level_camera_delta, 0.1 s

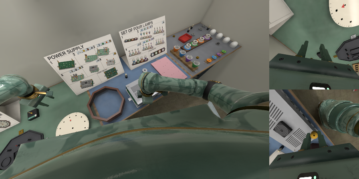R 59 519 192, 0 100 0, 9 0 -100, 24. L -521 517 184, -17 98 3, -23 -1 -97, 41. Base. Camera 629, 0 89 45, 100 0 0

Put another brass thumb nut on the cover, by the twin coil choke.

R499500500500500500489 L499500500500500500500 B503545499
